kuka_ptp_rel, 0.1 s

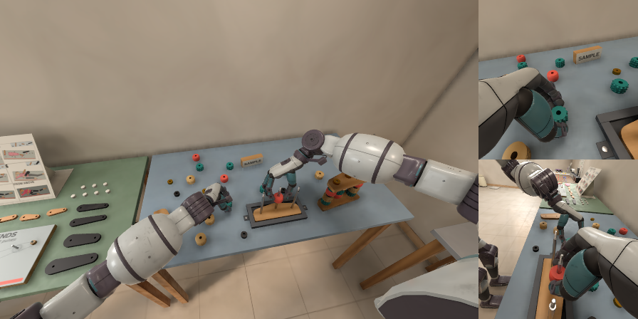R joints 53 63 -59 96 112 -68 -46, 524 -296 889, -40 15 -91, 35 94 0, 32, tips 22 32 153, 34 83 154, 8 85 154. L joints 44 28 -64 106 13 -59 79, 601 -94 806, 1 -43 -90, -100 -1 -1, 35, tips 21 -29 153, 34 -84 155, 9 -85 155. Torso joints 544. Camera 139 -22 1527, 69 -19 -70, -27 -96 0

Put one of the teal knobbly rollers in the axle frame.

R: PTP_REL {A1 -0.65, A2 -0.73, A3 -0.46, A4 -1.26, A5 -0.19, A6 0.58, A7 -1.16}
R: GRIP(17.3)
R: SET_thumb({thumb_x 0.0, thumb_y 1.6, thumb_z -0.5})
R: SET_index({index_x -0.2, index_y -0.4, index_z -0.9})
L: PTP_REL {A1 -0.01, A2 -0.04, A3 -0.01, A4 0.04, A5 0.02, A6 -0.10, A7 0.01}
L: GRIP(18.1)
L: SET_thumb({thumb_x 1.0, thumb_y -11.2, thumb_z -3.5})
L: SET_index({index_x -1.0, index_y 5.5, index_z -1.5})
L: SET_middle({middle_x -0.1, middle_y 5.0, middle_z -2.0})
